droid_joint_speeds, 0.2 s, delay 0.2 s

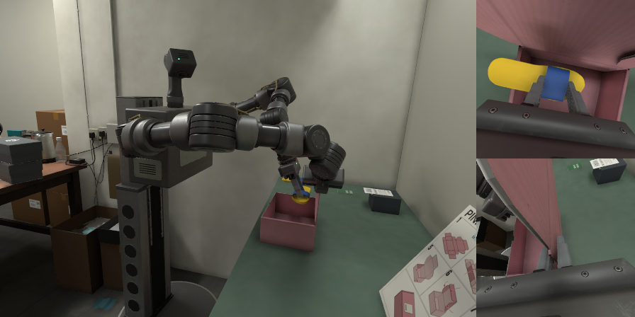R joints 104 29 -111 77 -30 47 -111, 623 -80 204, -9 78 -62, 99 11 0, 8. L joints 117 4 -115 107 -66 -6 13, 551 51 138, 43 2 -90, 1 -100 -1, 40. Torso joints 655. Base. Camera 663 -970 493, -33 92 -23, 94 34 3

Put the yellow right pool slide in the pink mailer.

[-0.01, -0.02, 0.00, -0.01, 0.00, -0.01, 0.00, 0.95, -0.30, -0.11, -0.17, -0.14, 0.13, -0.25, -0.01, 0.69, 0.007, 0.000, 0.000, 0.00]
